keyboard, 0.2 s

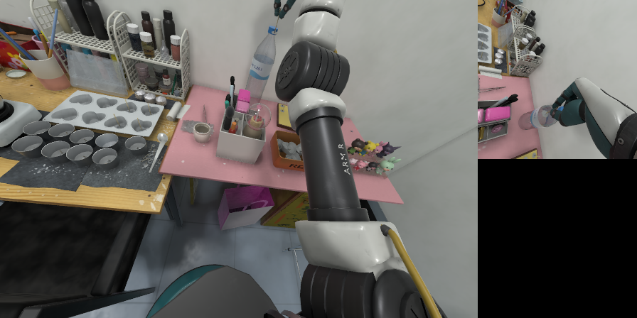R 134 75 594, 2 99 15, -74 -9 67, 0, tips 15 39 124, 16 53 126, 7 44 71, -10 41 63, -21 39 57. Base. Head -38 36. Camera 429, 17 78 61, 98 -21 0

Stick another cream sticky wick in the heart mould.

> a43 r13 s7 i2 e2
